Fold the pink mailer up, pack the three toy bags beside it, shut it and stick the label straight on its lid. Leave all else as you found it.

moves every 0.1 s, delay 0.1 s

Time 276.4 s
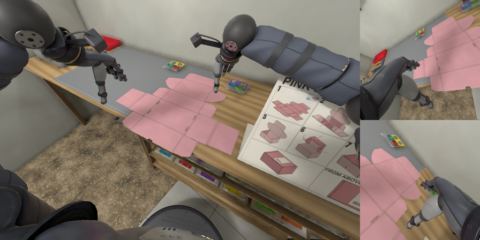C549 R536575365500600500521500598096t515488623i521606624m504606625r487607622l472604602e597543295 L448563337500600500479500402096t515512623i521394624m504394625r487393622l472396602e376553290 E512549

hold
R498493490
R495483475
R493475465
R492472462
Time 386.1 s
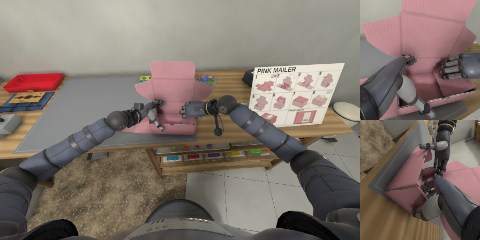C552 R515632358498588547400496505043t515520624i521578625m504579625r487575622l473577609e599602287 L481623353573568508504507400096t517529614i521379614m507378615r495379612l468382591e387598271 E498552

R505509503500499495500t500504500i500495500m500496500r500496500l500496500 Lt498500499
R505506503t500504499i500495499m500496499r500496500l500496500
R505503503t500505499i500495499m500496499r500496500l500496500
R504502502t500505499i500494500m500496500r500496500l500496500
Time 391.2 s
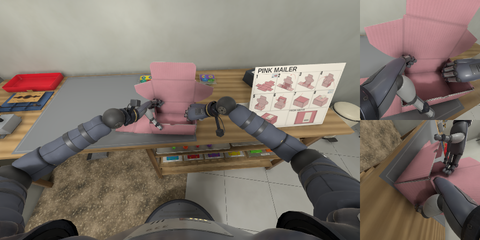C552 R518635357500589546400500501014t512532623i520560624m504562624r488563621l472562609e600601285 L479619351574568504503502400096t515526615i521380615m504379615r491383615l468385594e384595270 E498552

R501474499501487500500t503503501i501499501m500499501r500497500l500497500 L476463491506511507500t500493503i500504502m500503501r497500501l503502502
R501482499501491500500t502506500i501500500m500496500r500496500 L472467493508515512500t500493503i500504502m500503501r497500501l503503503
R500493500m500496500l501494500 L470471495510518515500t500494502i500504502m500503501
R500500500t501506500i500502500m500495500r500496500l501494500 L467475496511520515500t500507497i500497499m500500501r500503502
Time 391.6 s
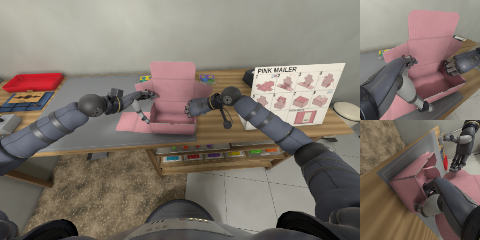C552 R518627358494588547401500487013t515534624i521563625m504561625r488562621l472561609e602596289 L466603347562578499482513402096t515516619i521386617m504382617r488384617l471387596e374578269 E498552

Rt500504500r500496500l500494500 L464478496511520515500t500499502i500504504m500507506r500511505l500509506
Rt500504500m500496500r500496500l500494500 L460484496511520515500t500495504i500506505m500509507r500513505l500510507
Rt500499500m500495500r500496500l500495500 L460489497511519515500i500510507m500511507r500512503l500509506
R500503500t500504499i500497500m500499500l500502500 L473495498508513510500t500494503i500511505m500512504r500510501l501508505
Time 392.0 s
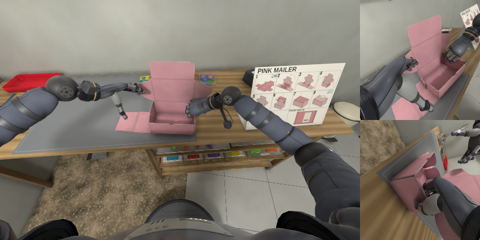C552 R518627358494588547401500487009t515537625i521564625m504558626r488558621l472554610e602596289 L449596346543590497452520415096t515514622i521390622m504391624r488397622l471396603e369569264 E498552

R500504500t502517494i499491498m500496498 L490498500t500491502i500512503m500512501r500512500l501508504
Rt504530487i499485495m501494497 L499501500t500490502i500511502m500511501r500511500l501509504
Rt505532484i499485494m501492496 Lt500491501i500510500m500512500r500505500l500507503
Ri499485494m501489495r500495498 Lt500494500i500505500m500505500r500503500l500501501
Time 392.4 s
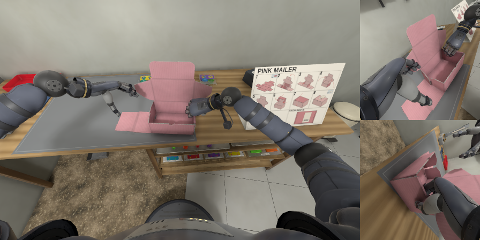C552 R518628358494588547401500487004t515540624i521560625m504558625r488557621l472557610e602596288 L446596346540592498447521418087t515505624i521403625m504403625r488409622l472405607e368568263 E498552

Rt504529485l500499500 Lt500496500i500505500m500505500l500502501
R500502500i500484494 Lt500496500i500504500m500503500
Lt500496500i500503500m500501500
L500500500t501482500i500509500m500505499
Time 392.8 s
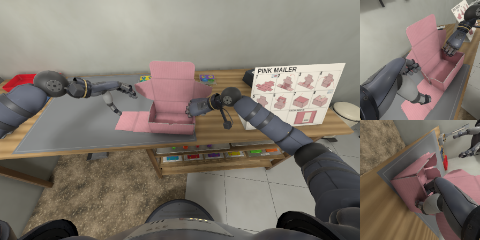C552 R518628358494588547401500487003t515541623i521560625m504558625r487556621l472557610e602597289 L446596346540592498447521418073t515498624i521410625m504410625r488410622l472408608e368568263 E498552

R502502500499499502500 L485501497503505501500t500499500i501500500m500501500
R504502500499499505500 L465501493507511503500t500501500
R506503499500499507500 L453501490509515504500i500496500
R506503500500499508500 L453501491510516504500
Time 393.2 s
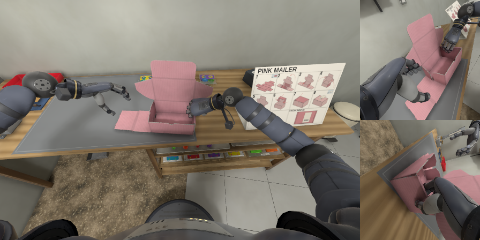C552 R519628358487588546401494485003t515541623i522561625m504558625r487556621l472557610e603597286 L434596343536593501436525427069t515495625i521411625m504411625r488410622l472408608e366566256 E498552

R507503500500499508500 L458503493510516504500
R507503501500499508500 L463504495510516505500
R507503501500498508500 L467505496510516505500
R507503501500498507500 L471505497510516504500
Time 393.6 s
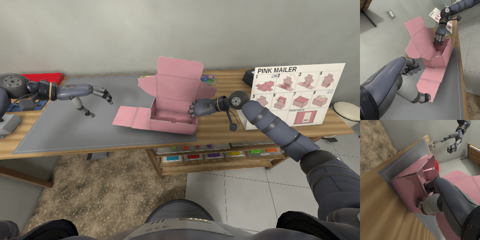C552 R521628358476585546403482483003t516541623i522561625m504558625r487556621l472557610e605599282 L417597341531595507420530448070t515496625i521410625m504411625r488410622l472408608e364564251 E498552

R506504501500499507500 L475508498509514502500
R506504501500499508500t502528486i498483493 L479509500508511499500e500500500
R507504501500499508500 L482515502506506496500e501504501
R507504502499499508500 L483521504505502493500e502510501
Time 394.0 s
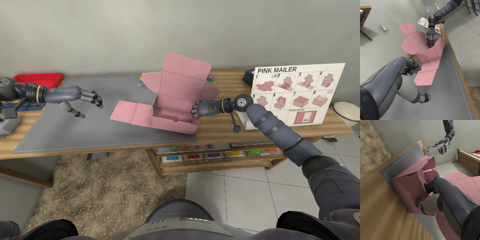C552 R522628358467583546406473481003t516541623i521561625m504558625r487556621l472557610e606601280 L408600341533593513413535465070t515496625i521410625m504411625r488410622l472408608e364565251 E498552

R506504502500499508500 L486529506504500490500e504516504
R505504502500498508500 L489531508504500490500
R504503501500499505500 L494524507503500493500
hold
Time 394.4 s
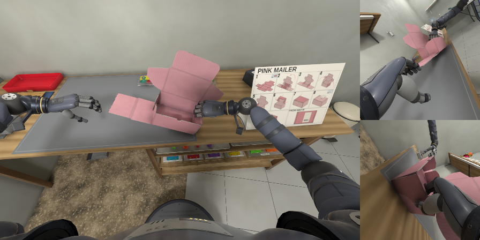C552 R524629358457578545410462479003t516541623i520561625m504558625r487555621l472557610e606604276 L403612343546587519419550468070t515496625i521410625m504411625r488410622l472408608e366573253 E498552

R501502501
hold
L500500500
Rt502527487m500488494
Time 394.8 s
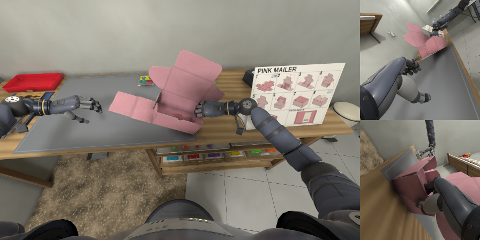C552 R524629358457578545410462479003t516541623i520561625m504558625r487555621l472557610e606604276 L403613344546587519419550468070t515496625i521410625m504411625r488410622l472408608e366573253 E498552

L500498504
L501491514500503500500
L502486522500505500500
L503488523499505500500
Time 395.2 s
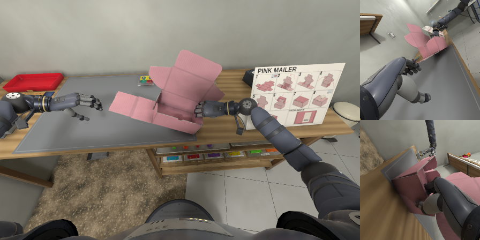C552 R524629358457578545410462479003t515541623i520561625m503557625r487555621l472557610e606604276 L404609349547586517418550472070t515496625i521410625m504411625r488410622l472408608e369575260 E498552

L502493519499504500500
L502500514500503500500
L504508509501502499500
L506518506
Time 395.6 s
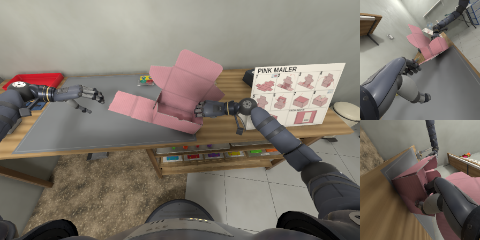C552 R524629358457578545410462479003t515541623i520561625m503557625r487555621l472557610e606604276 L405608354548586515417550475070t515496625i521410625m504411625r488410622l472408608e373576268 E498552

L509523504500500498500t500501500i500499500m500498500r500499500l500499500
L512520503500500498500
Rt501527487 L516512502
L522504500t500501500
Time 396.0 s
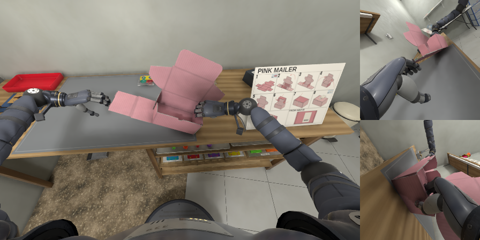C552 R525629358457578545410462479003t515541623i520561625m503557625r487555621l472557610e606604276 L410617356551585515419553476072t515496625i521410625m504409625r488409622l473409608e376582270 E498552

R499501501499500498500 L525499500e498500496
R495499500499501492500 L517500500e498499497
R490498500500502486500 L508504500e500501499
R487498500500502483500 L503507500
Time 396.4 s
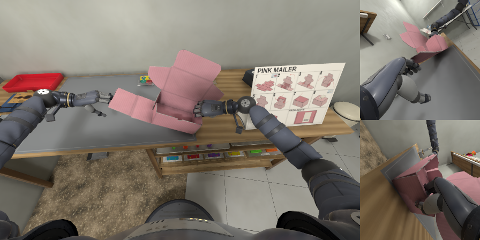C552 R523628358466582545406472481003t515540624i520561625m503557625r487554621l472557610e606601279 L417617356550585515418553476072t515497625i521410625m504409625r488409622l473409608e375582269 E498552

R487499500500502483500 L503506500
R488500499500503483500 L504505500m499500500
R488500499499503483500 L505505500
R487501500499503483500 L504506500
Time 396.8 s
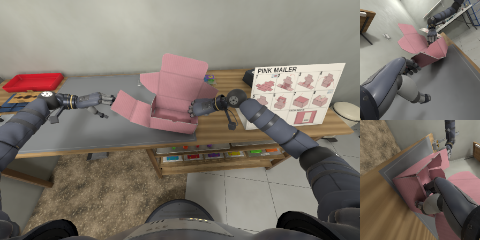C552 R519628358489588546401496485003t515540624i520560625m503556624r487553620l472557610e603596288 L419620356551585515419553476072t515497625i521410625m504410625r488409622l473409608e376583269 E498552

R488502500499503485500 L505502501501501499500i500501500r500501500l500499500
R493502500500502491500 L511491503501504498500t500495500i500503500m501502500
L518480504501506498500t500488500i500506500m501503500
L523476504500507499500t500499500i501500500m501500500
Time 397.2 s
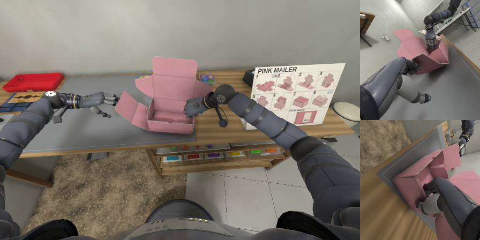C552 R517628358503589546401510488003t515539624i520560624m503556624r488553620l472557610e599594293 L424617357553584513419555480065t515493625i521412625m504412625r488410622l472408608e378584271 E498552

Ri500485494m502491495 L526479503500507499500i500499500m500499500r500501500l500501500
Rt500529485 L528486503501507498500
L529492503502507498500e509501513
L531495503502507497500l500501501e510501514
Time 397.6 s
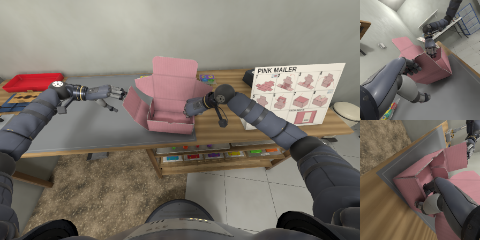C552 R516628358503589546401510488003t515539624i520560624m505556624r488553620l472557610e599594293 L434610357556582509418557488068t515495625i521412625m504412625r488411622l473409608e380583275 E498552

L529497503502506498500l500502501e511504512
L517499502l500501501e507504507
Ll500499500e502501502
hold
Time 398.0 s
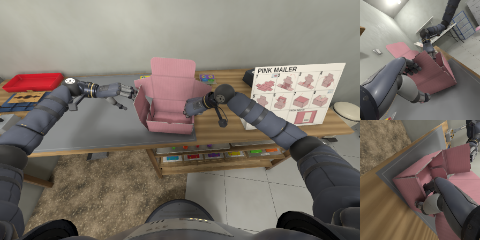C552 R516627358503589546401510488003t515540624i520560624m505557624r487553620l472557610e599594293 L443609358558581507419558495068t515495625i521412625m504412625r488411622l472410609e384584280 E498552

L500500500500500499500
hold
hold
Lm500499500
Li500501500m499500500r500501500l500501500
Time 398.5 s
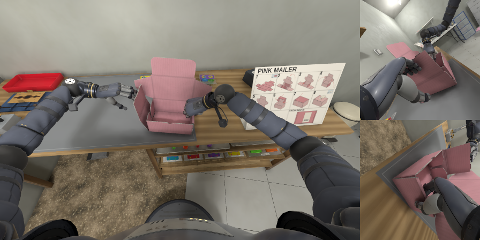C552 R516628358503589546401510488003t515540624i520560624m505557624r488553620l472557610e599594293 L443609358559581507420559495068t515495625i521412625m504412625r488411622l472409609e384585280 E498552

Rt500531484i500484493m500489495 L512501501502503500500t500498500i500502500m500501500
L529503502504506499500t500492500i500505500m500502500l500501500
L536506503505505499500t501486499i500507500m501504499
L532508502505502499500t501484499i500508500m500505500r500502500l500501500
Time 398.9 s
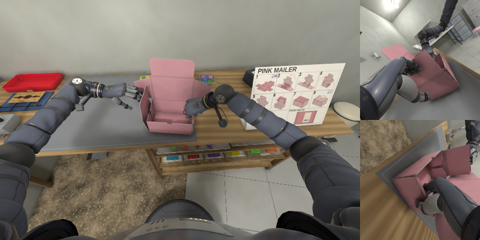C552 R516628358503589546401510488003t515540624i521560624m504557624r487554620l472557610e599594293 L452610359560580507420560503058t515488625i521417625m504414625r488412622l472410609e388587283 E498552

L527510500506499500500t500504500i500497500m500500501
L524513498508497501500t499507500i500496500m500501500r500504500l500503501e500508494
L523519498509495503500t499514500i500487500m500494500r500497500l500498500
L522524499510493506500i501487500
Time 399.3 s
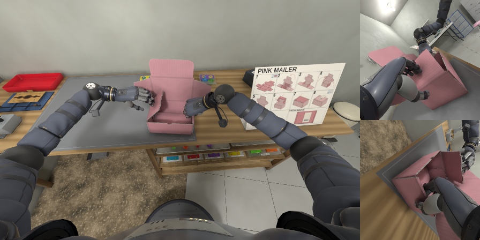C552 R517628358503589546401510488003t515540624i521560624m504557624r487554620l472557610e599594293 L463616359558579518419558506059t515490624i521417625m504415625r488414622l472412609e390591282 E498552

L518521501510494510500t500506500i501488499l500497499
L512514501509496514500t500497500i501497500m500502500r500502500l500501500
L507510502507497517500t500495500i500505500m500505500r500505500l500505501
L505510501507497518500t500493500i500509501m500506500r500506500l500505500
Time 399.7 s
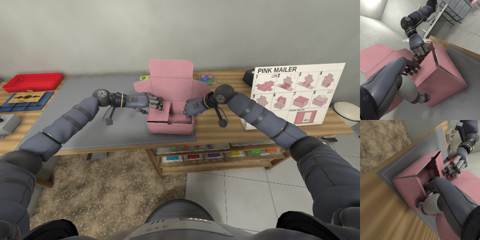C552 R516628358503589546401510488003t515540624i521560624m504557624r487554620l472557610e599594293 L468623360541585532409541507067t515492624i521407625m504413625r488413622l473414610e388590281 E498552

L503513502508497518500t500489500i500502500m500512500r500512500l500507499
L502515502508497518500t500496500i499502500m500501500r500502500l499498498
L500517502507498518500t500495500i499502500l499497498e499488507
L498517501506499518500e500489508
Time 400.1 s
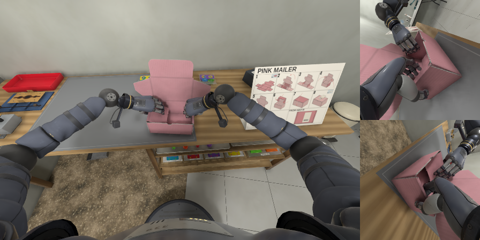C552 R516628358503589546401510488003t515540624i521560624m504557624r487554620l472557610e599594293 L468629361516589543401515507056t515485624i521411625m504417625r488419622l472417609e387586283 E498552

L496514502505500514500t501495499i500506500m500503499r500501500l500501500e501493506
L496511502502500509500t501495499r500504500l500504500
L495507502i501506500m500504500r500505500
L495504501t500497500i500505500m500503500r500504500l500504500
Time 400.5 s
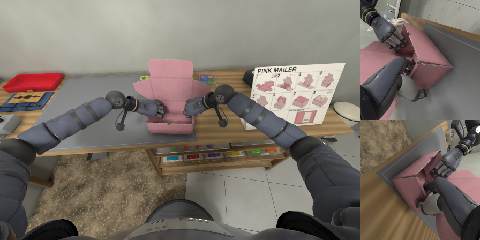C552 R516628358503589546401510488003t515540624i521560624m504557624r487554620l472557610e599594293 L466633361504588547400500507047t516480623i521416625m504420625r488421622l472419609e388584285 E498552

L495502501t500497500i500505500m500503500r500503500l500503500
L496500501t500497500m500503500r500503500l500503500
L497499501t500497500i500504500m500503500
L497498501t500497500i500505500m500504500r500502500l500502500
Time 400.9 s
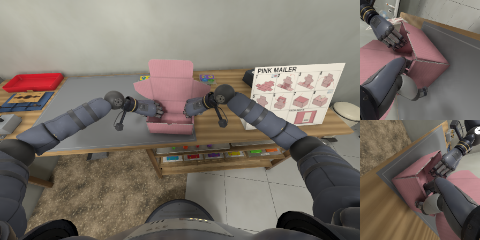C552 R516628358503589546401510488003t515540624i521560624m504557624r487554620l472557610e599594293 L464634361503588547400500507041t516477623i521418625m504422625r488424622l472423609e387584284 E498552

Lt500495500i500506500m500504500r500502500l500502500
Lt500494499i500506499m500505499r500503500l500502500
L500499500t500493498i500507499m500505499r500503500l500503500
Lt500493498i500507499m500506499r500503500l500503500
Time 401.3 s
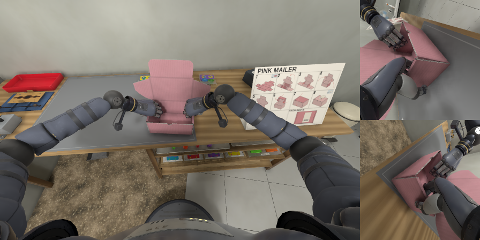C552 R516628358503589546401510488003t515540624i521560624m504557624r487554620l472557610e599594293 L464633362503588547400500507031t516471623i521423625m504425625r488427622l472425609e387584284 E498552

L500499500t500494499i500507500r500503500l500503500
L499499500t500494499i500507499m500505499l500503500
Lt500494499i500507499m500505499r500502500
L500499500t501492498i500508499m500505499r500503500l500503500
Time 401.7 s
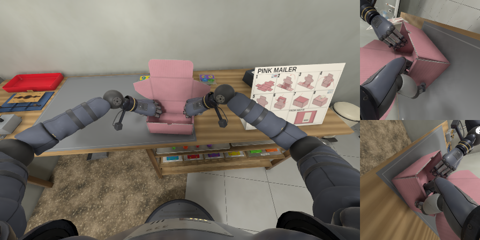C552 R516628358503589546401510488003t515540624i521560624m504557624r487554620l472557610e599594293 L464633362503588547400500507023t516466622i521427625m504429624r488430622l472429609e387583284 E498552

Lt501491498i500508499m500505500
L500499500t501490497i500509499m500506499
Lt501488496i499510498m500506499r500502500l501502500
Lt501486495i499511498m500507498r500503500l501502500
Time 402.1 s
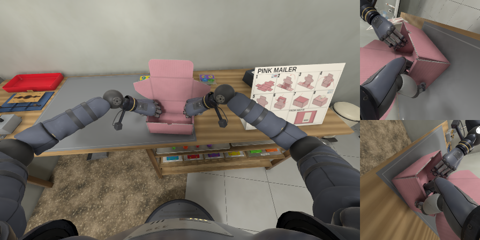C552 R516628358503589546401510488003t515540624i521560624m504557624r487554620l472557610e599594293 L464633362503588547400500507021t516465622i521428625m504431625r488432622l472431609e387583284 E498552

Lt501485495
Lt501484494i500511497m500507498r500503499l500501500
Lt502482493i500512497m501508498r500504499l500501500
Lt502481493i500513497
Lt502480492l500501500
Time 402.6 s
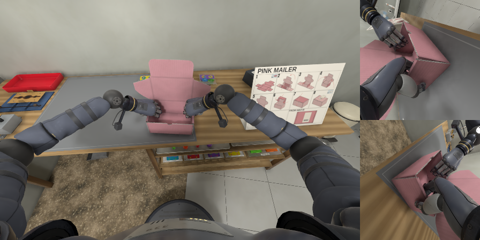C552 R516628358503589546401510488003t515540624i521560624m504557624r487554620l472557610e599594293 L464633361504588547400500507019t516465622i521430625m504432625r488434622l473433609e387583284 E498552

Lt502478492i499514497m500509498l500501500
Lt502477490i499515496m500509497
Lt502476490m500510497r500504499l500502500
Lt502474489i500516496m500510497
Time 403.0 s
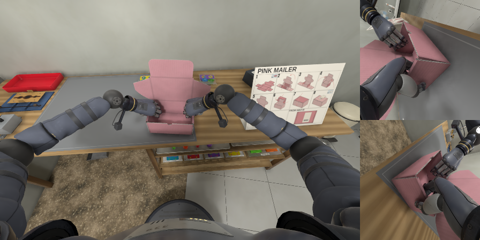C552 R516628358503589546401510488003t515540624i521560624m504557624r487554620l472557610e599594293 L464633362503588547400500507017t516464623i521431625m504433625r488435622l473434609e387583284 E498552

hold
L501501500t503473487i500514496m500509497r500504499l500501500
Lt503473487i499514496m501509498l500502500
Lt503473486m501509497r500504499
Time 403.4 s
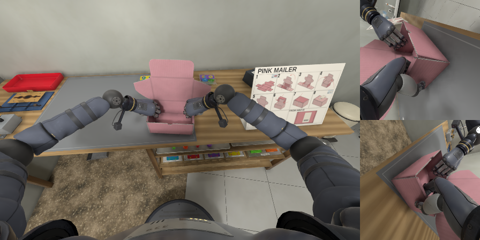C552 R517628358504589546401510488003t515540624i521560624m504557624r487554620l472557610e599594293 L463633362503588547400500507007t516460622i521437624m504438624r488438621l472436609e387583284 E498552

L503499500t503474487i499511496l500502500
Li500511496m500508497r501504499l500502500
Ri499485495r501497499 Lt503474486l500502500
R499502500
L503499500
Lr500503499
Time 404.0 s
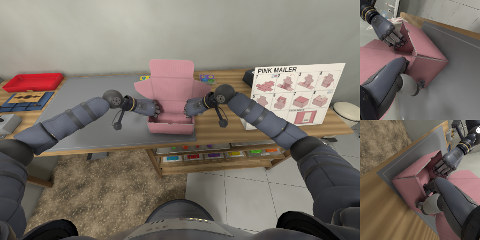C552 R517628358504589546401510488003t515539624i520559625m504556624r488554621l472557610e599594293 L463633362503588547400500507004t516458621i521439624m504439624r488439621l473439609e387583284 E498552

Ll501502499
hold
Rt500528487i500487495m501490496r500498499 L503500500t502478489i499509497m500507498
Rt499523490i501489496m500492496 L503505500t501482492i499506498m500506498r500502500l500501500
Rt498520492i501491497m500493497r500499500 L503509500t501485494i500504499m500505499l499500500
Rt498517493i500493498 L502512499500500500500t501488495i500503499m500504499r500501500
Rt498516494i500495498m501495497 L502517500t501489496i500502500m500503499r500502500
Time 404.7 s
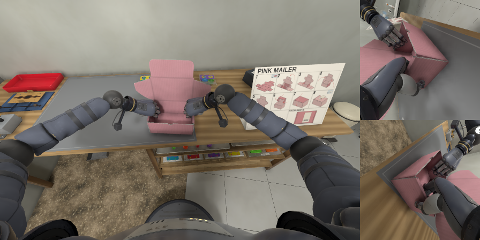C552 R517628358504589546401510488004t515539624i522559625m503556624r488554621l472557610e599594293 L463634362503588547400500507004t515459622i521439624m504439625r488439621l472439609e387584284 E498552

Rt498515494 L502520500t502490497i500501500l501500500
Rt498514495m501495498 L502521500t503491497
Ri500496499 L501521500t503491497i500503499r500502499
Rt497513495 L500524500t503491497
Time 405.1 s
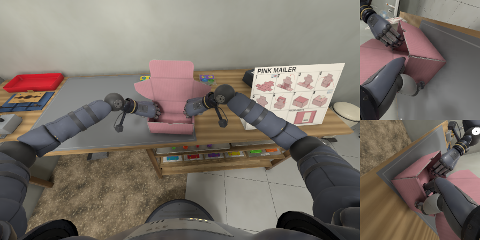C552 R517628358504589546401510488005t514538624i522560625m504557625r488554621l472557610e599594294 L463637363504588548400501506006t513460622i521439624m504440624r488440622l472439609e388586285 E498552

L500523500
Lt503491497
Li500501500
Rt498513496
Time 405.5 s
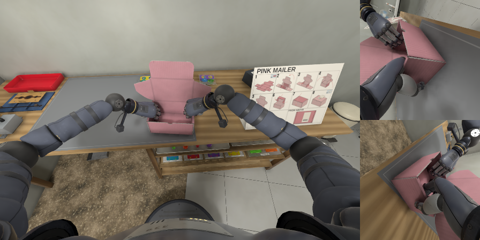C552 R516628358503589546401510488005t514538624i522560625m504556625r488554621l472557610e598595294 L464637363504589546400501506006t513462623i521441624m504441624r488441621l473439609e388586285 E498552

Rt498508497i500497499m500497498 Lt502494498m500501500
R499501503t500502500i500499500m500499500r500499500 L499520500t501498500m500501500r500501500
R499500503t500499500i500501500m500501500r500501500l500501500 L499519500t500501500i500499500m500499500r500499500l500499500
R499499503t500498500i500503500m500503500r500503500l500503500 L498517500t500502500i500497500m500497500r500497500l500497500
R499498503t499497499i500504500m500504500r500505500l500504500 L498514500t500503500i500495500m500495500r500495500l500496500
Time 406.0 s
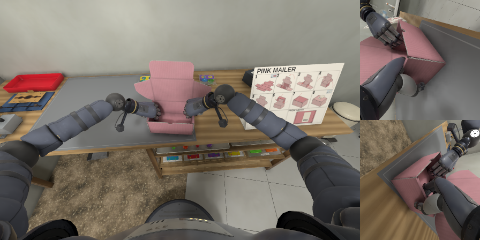C552 R516627358503589546401510488008t515536625i522561625m504557625r488554621l472557610e598594294 L464637362504589545400501506008t512464623i521441624m504441624r488441621l472438609e388586285 E498552

R500497503t499494499i500506500m500506500r500508500l500507500 L498511500t501506500i500493500m500493500r500492500l500492500
R500496502500501500500t500483499i500514500m500514500r500515500l500516500 L498506500t502516501i500487501m500488501r500489500l500488500
R500495501500505502500t500484500m500514500r500512500l500515500 L498497500t502514501i500490501r500489501l500489500
R499495501500508504500t500489500i499507500r500511501l500512500 L499486500t502510501m500493501
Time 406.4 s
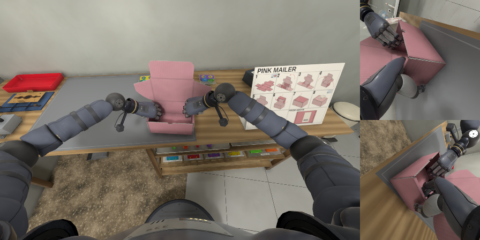C552 R516626358503589546401510489028t515526624i522571625m504567625r488566621l472569610e599594293 L464637362503589545400500507029t513474624i521430624m504431625r488431621l472428609e388585284 E498552

R499494500501511506500r500507501l501505499 L500473500m500497500l500497500
R499491500501511506500t500497500i500502500m500504500r500508500l501505500 L501465499t501504500i500496500m500495500r500496500l500496500
R500486499501509505500 L501462499i500496501l500496500e494482504
R501480498501505503500r500503500l500503500e505493502 L499462498
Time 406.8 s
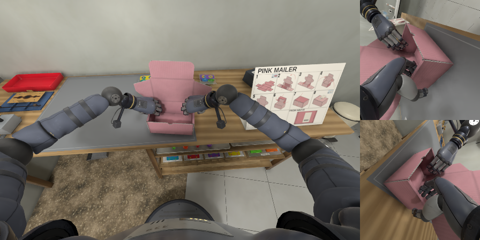C552 R516623358503589546400503502041t514518624i521575625m504575625r488575622l473577609e600595291 L464627361503588547400500507040t515481624i521426625m503425625r487425622l472423609e386582285 E498552

R503470497500502501500 L496461497t500502500
R504466497 L495464497
R502479497 L496479498
R501494499 L499494499
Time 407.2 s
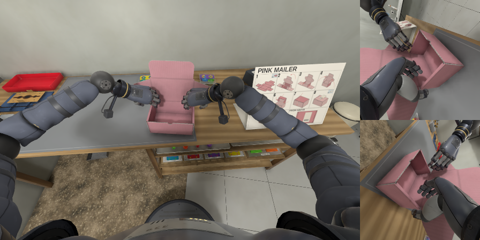C552 R517610357503588547400500507045t514517624i521577625m504577625r488578622l473580609e602590293 L462609360503588547400500507046t515484624i521423626m503422625r487422622l472420609e383574285 E498552

hold
hold
hold
hold
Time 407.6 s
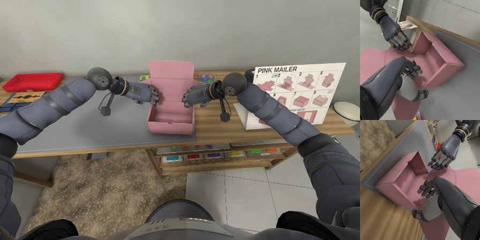C552 R517610357503589546400500507046t514517624i521577625m504577625r488578622l473580609e602590293 L462609360503588547400500507046t515484624i521423626m503422625r487422622l472420609e383574285 E498552

R500500498
R500499497
L500500499
hold
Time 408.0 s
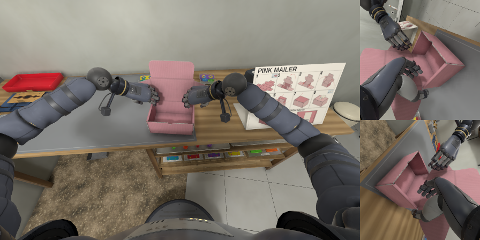C552 R517609356503589546400500507046t514517624i521577625m504577625r488578622l473580609e603590293 L463609360503588547400500507046t515484624i521423626m503422625r487422622l472420609e383574285 E498552

hold
R500500500
R500498499 L500498499t500504500i500496499m501496500r500496500l500496500
R500486494 L499485495499498500500t500512500i500487499m501488500r500487500l500488499
R501473487 L495473491498495500500t500520500i500480500m500480500r500481500l500482496
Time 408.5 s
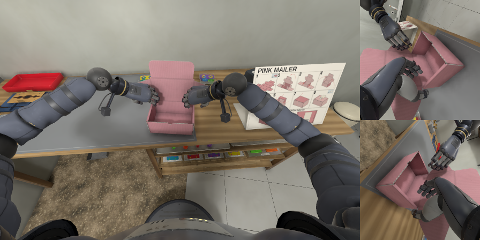C552 R517609355503589546400500507046t514517624i521577625m504577625r488578622l473580609e603589293 L462609359503588547400500507050t515486624i521421625m504420625r487420622l472418609e383573285 E498552

R506468474 L478471488496487500500t501524499i500475499m500476500r500476500l500480493
R512471462 L460476487494479499500t501524495i500475494m500476496r500477496l500481490
R514473457 L451479487492475498500t500522491i500480490m500474489r500473489l500482488
R512475460 L449480488492475498500t499519490i500486491r500481489
